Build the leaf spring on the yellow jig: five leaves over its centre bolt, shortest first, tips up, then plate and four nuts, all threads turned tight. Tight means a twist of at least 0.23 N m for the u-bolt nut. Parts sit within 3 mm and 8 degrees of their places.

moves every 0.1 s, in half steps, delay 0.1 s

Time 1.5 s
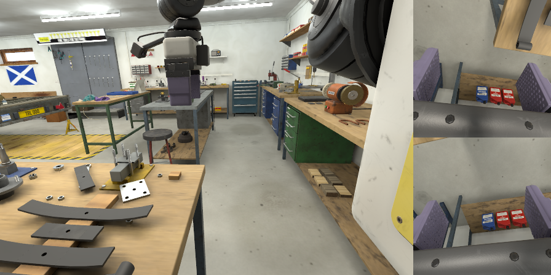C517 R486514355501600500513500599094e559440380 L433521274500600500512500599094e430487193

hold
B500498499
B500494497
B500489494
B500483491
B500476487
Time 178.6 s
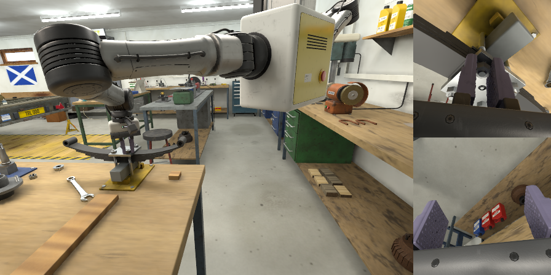C517 R593514554501600500573500569094e664440527 L424566421500600500408500462016e439494344

hold
hold
L500500500500492500500
L500500500500456500500
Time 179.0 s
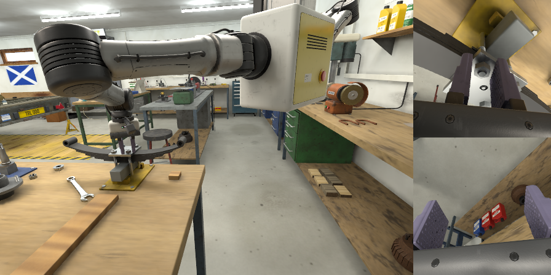C517 R593514554501600500573500569094e664440527 L424566421500600500407500463025e439494344

L500498502500414500500
L500498502500390500500
L500500500502386500500e498494502
L500500500502386500500
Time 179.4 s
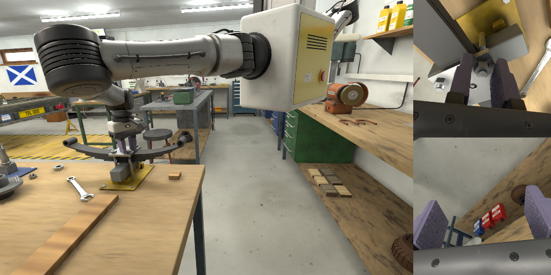C517 R593514554500600500573500569094e664440527 L424566421500600500436500423025e439495345

L500500500500386502500
L500502500500386500500
L500500500500386500500
L500500498500386500500
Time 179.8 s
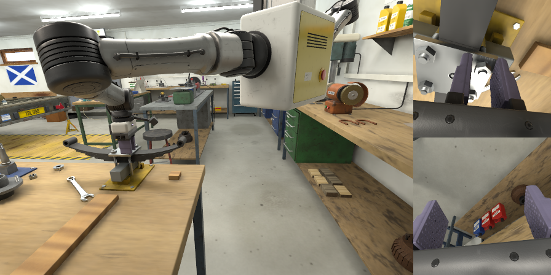C517 R593514554501600500573500569094e664439527 L424566421499600500510500401025e439494345

L500500500500386500500
L500500500500386500500
L500500500500384500500
L500500500500384500500
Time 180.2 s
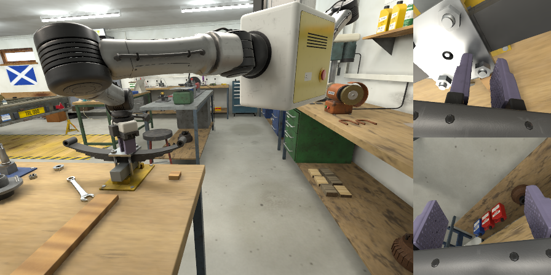C517 R593514554501600500573500569094e664439527 L424566421500600500579500438025e439494345

L500500500500386500500
L500500500500386500500
L500500500502386500500
L500500500502386500500
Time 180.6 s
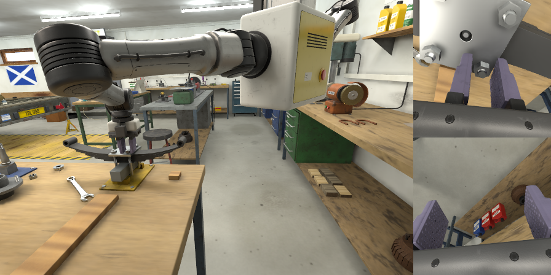C517 R593514554501600500573500569094e664439527 L424566421500600499599500515025e439494345

L500500500500386500500
L500498500500386500500
L500500500500386500500
L500500500500386500500
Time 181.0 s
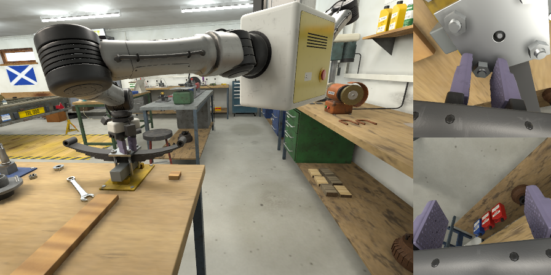C517 R593514554501600500573500569094e664439527 L424566421500600500558500582025e439495344

Re500500498 L500500500500386500500e498494502
L500500500500386500500
L500498500500382502500
L500500500500382500500
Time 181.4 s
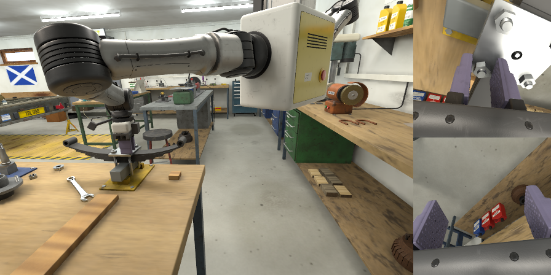C517 R593514554500600500573500569094e664439527 L424566421500600500483500599025e439494345

L500500500502394500475
L500500500502430500500
L500500500500472500500
hold
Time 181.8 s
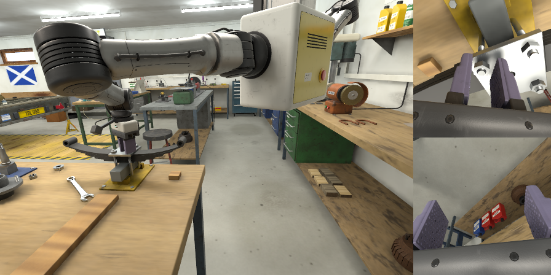C517 R593514554500600500573500569094e664439527 L424566421500600500423500564025e439494344

L500500500
L500500500500500500500
hold
hold
L500500500500544500500
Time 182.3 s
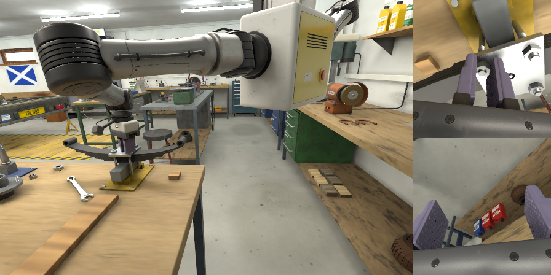C517 R593514554501600500573500569094e664439527 L424566421500600500422500562016e439494344

L500500500500590500500
L500500500500612500500
L500500500500614500500
L500500500498614500500
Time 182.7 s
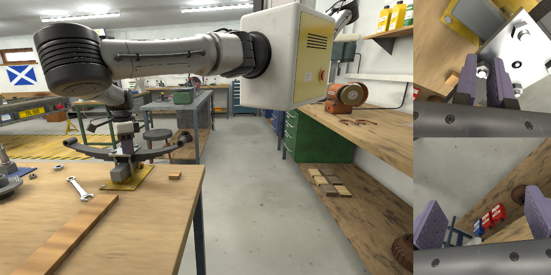C517 R593514554501600500573500569094e664439527 L424566421500600500470500595016e439494344

L500500500498614500500
L500500500500614500500
L500500500500614500500
L500500500498614500500
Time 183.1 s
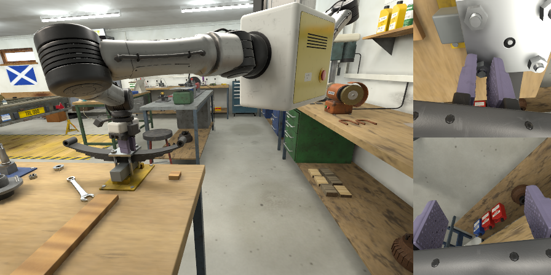C517 R593514554501600500573500569094e664439527 L424566421500600500548500588016e439494344

L500500500498614500500
L500500500500614500500
L500500500500614500500
L500500500500614500500
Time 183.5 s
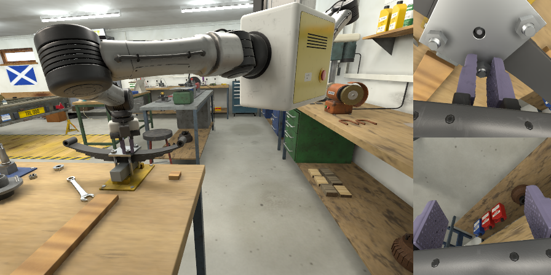C517 R593514554501600500573500569094e664439527 L424566421500600500596500526016e439495344

L500500500500614500500
L500500500498614500500
L500500500498614500500
L500500500500616500500
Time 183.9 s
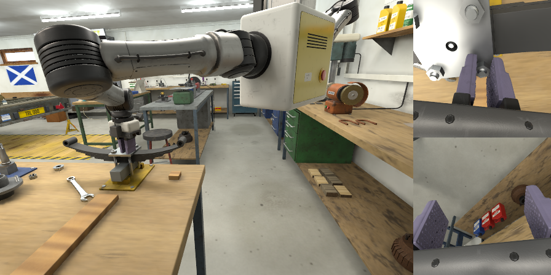C517 R593514554501600500573500569094e664439527 L424566421500600500586500449016e439495344

L500500500500614500500e498494502
L500500500500614500500
L500500500500614500500
L500500500500614500500
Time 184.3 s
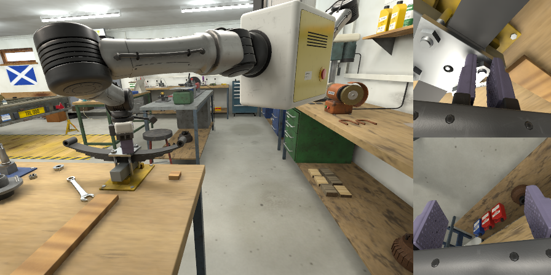C517 R593514554501600500573500569094e664439527 L424566421500600500522500402016e439494345

L500500500500614500500
L500500500500614500500
L500500500498614500500
L500500500498616500500
